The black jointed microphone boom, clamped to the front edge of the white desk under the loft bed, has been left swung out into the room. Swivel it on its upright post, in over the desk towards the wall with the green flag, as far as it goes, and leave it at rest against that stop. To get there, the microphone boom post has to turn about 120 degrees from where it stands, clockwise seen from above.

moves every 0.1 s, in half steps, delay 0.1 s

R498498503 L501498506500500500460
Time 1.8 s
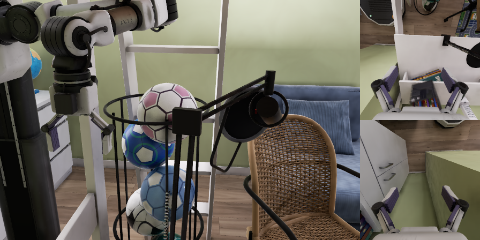C519 R202544344500600500600500491096e223454412 L448559383500600500600500491096e482488452

L506496505504498498460
L514494501512496494460
L523492500520492491460
R499502502 L530488501527488486460
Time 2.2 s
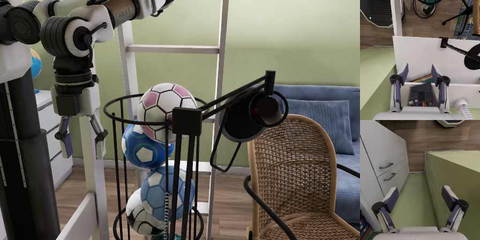C519 R202544344500600500600500491096e223454412 L450559383502600506600498492051e480479449

L538484507531486484460
L546480519534486483481
L551476536534486483500
R501496506 L556474552532486485500
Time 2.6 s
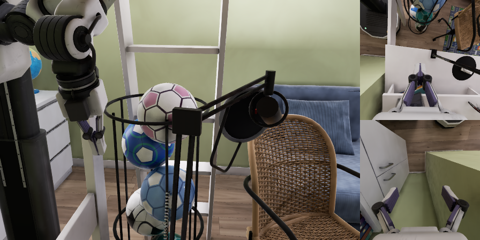C519 R202544344500600500600500491096e223454412 L458556384511595528599488500000e470462435

L564468564532486482500
L576462568531484481500
L587456557526486480500
L599452543519488479500
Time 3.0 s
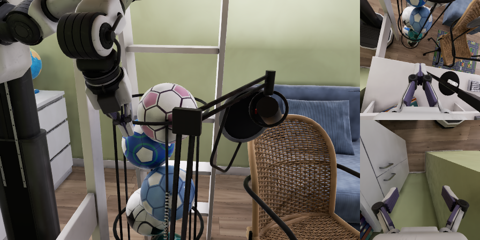C519 R202544344500600500600500491096e223454412 L474549396518585549596475508000e474469441

L607452527511490480500
L610458516505490481500
L602466510501494483500
L587474506498496483500
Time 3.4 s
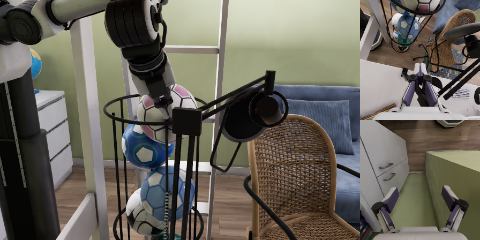C519 R202544344500600500600500491096e223454412 L493542399523581554593465513000e478474445

L567480502496500486500
L548486500496500489500
L529492502
L512496504
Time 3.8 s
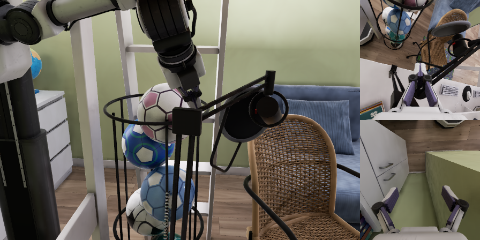C519 R202544344500600500600500491096e223454412 L506539398527581553590459515000e478476446

hold
hold
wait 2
L498496506
L497494507
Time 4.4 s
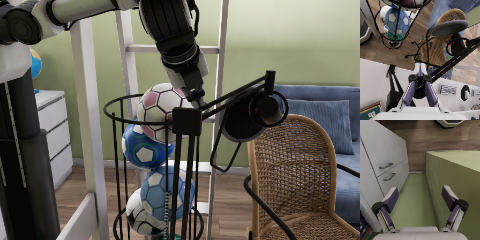C519 R202544344500600500600500491096e223454412 L507539399528580552590458515000e478476446

hold
L497496507
hold
hold
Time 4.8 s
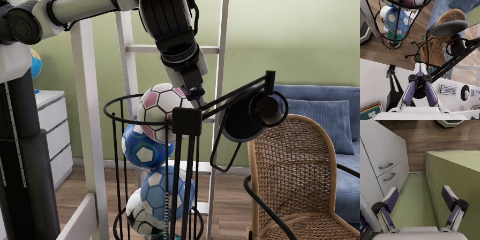C519 R202544344500600500600500491096e223454412 L507538399528580552590458515000e479476447

hold
L501498498498500499500
L508498493
L513498490496502499500
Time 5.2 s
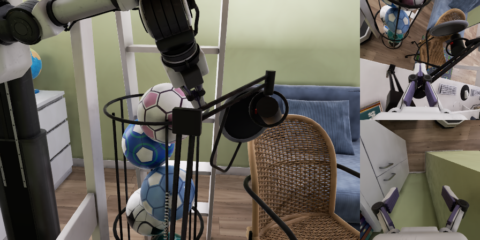C519 R202544344500600500600500491096e223454412 L507538398529580552590458515000e478475445

L516498487492502501500
L520498485484502500500
L527498483480504502500
L532498477476506501500
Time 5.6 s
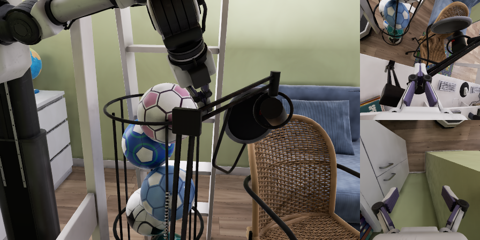C519 R202544344500600500600500491096e223454412 L510538395529584546590460517000e478474445

L532498472475506503500
L527498466473504502500
L523496462473504502500
L515496458475506503500
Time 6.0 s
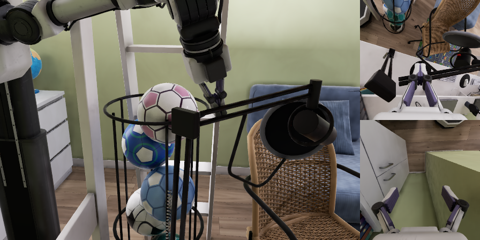C519 R202544344500600500600500491096e223454412 L517538388528591530591465520000e478475446

L511496458475506506500
L504496457475504506500
L498496458478504505500
L491496457481504505500
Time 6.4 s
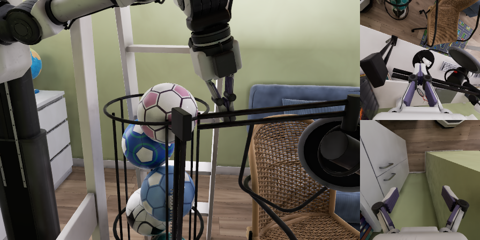C519 R202544344500600500600500491096e223454412 L519538379526596514593472523000e477473445

L485496458483504505500
L480498458485504506500
L476498463486502504500
L471498466488502506500
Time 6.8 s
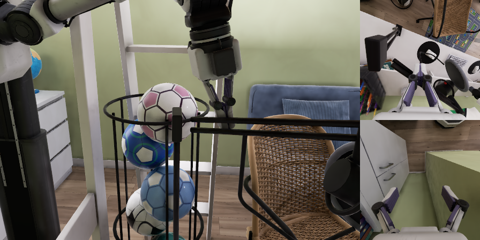C519 R202544344500600500600500491096e223454412 L516538370522597503595478523000e475470441

L465496470491502505500
L466496475493502505500
L467498481493502505500
L469498488
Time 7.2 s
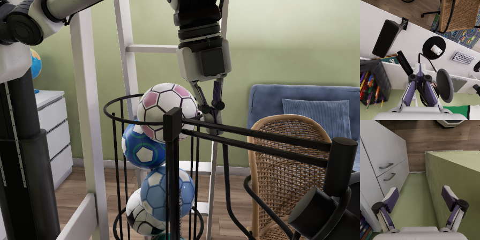C519 R202544344500600500600500491096e223454412 L510538364519598498596482523000e473467438

L472496493496502505500
L478496495
L483498499
L489498501499500502500
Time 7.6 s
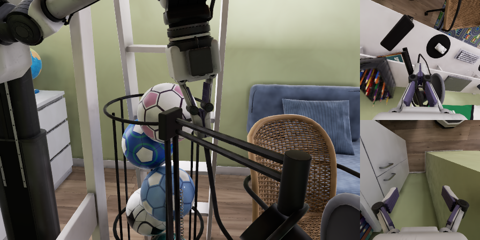C519 R202544344500600500600500491096e223454412 L506538361517599495596485522000e472466437

hold
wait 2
L495496503
L492496504
L488496503
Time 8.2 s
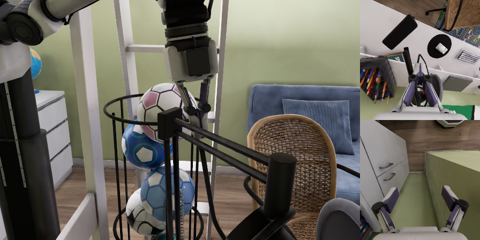C519 R202544344500600500600500491096e223454412 L505538361516599495596486522000e472466437

L485496503500502503500
L483498502
L483498502
L485498503499500502500
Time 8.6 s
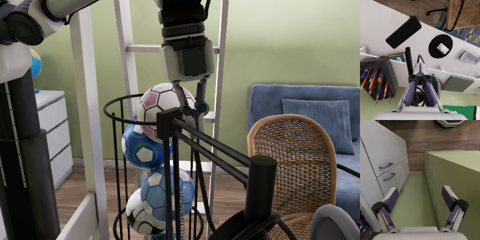C519 R202544344500600500600500491096e223454412 L503538361515599495597487522000e472465437

L486498502
L488498503500500503500
L498496503500500500500
hold
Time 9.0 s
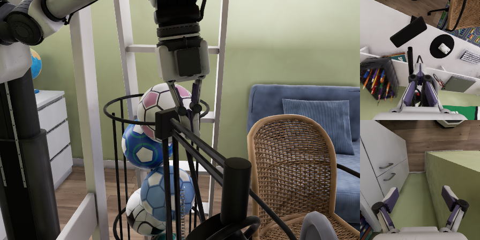C519 R202544344500600500600500491096e223454412 L501538360514599495597488521000e472465437

hold
hold
hold
hold
L501486506499498504500
